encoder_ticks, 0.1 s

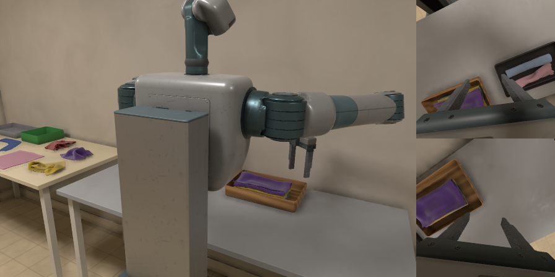R joints 89 38 -103 100 -93 77 -77, 613 -198 1025, 0 0 -100, -64 -77 0, 93. L joints 90 41 -103 103 -94 77 47, 603 226 1026, 1 0 -100, 26 97 0, 93. Torso joints 860. Base. Camera -666 -417 1532, 85 45 -28, 47 -88 1
3064,2476,879,3189,985,2924,1174,93,3067,2520,875,3219,980,2921,2581,93,860,0,0,2048

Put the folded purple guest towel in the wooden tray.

3069,2521,877,3266,976,2935,1308,96,3074,2583,870,3308,965,2926,2573,96,860,0,0,2048
